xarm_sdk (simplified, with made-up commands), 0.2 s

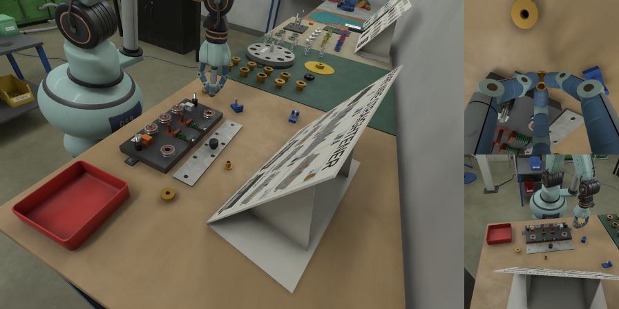R 322 106 52, -1 -1 -100, 100 1 -1, 8, tips 0 -12 147, 10 6 146, -11 6 147. Base. Camera 650 -495 423, -26 68 -68, 88 45 12
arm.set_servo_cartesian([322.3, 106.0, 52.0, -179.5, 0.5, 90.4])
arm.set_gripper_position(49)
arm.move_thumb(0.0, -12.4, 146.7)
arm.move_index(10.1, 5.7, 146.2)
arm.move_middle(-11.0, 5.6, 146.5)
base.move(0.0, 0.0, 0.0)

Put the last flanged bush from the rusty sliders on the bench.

arm.set_servo_cartesian([322.2, 108.2, 31.0, -179.9, 0.3, 90.4])
arm.set_gripper_position(0)
arm.move_thumb(0.0, -7.1, 144.3)
arm.move_index(3.8, 2.4, 142.8)
arm.move_middle(-4.5, 1.1, 142.7)
base.move(-0.1, 0.0, 0.0)
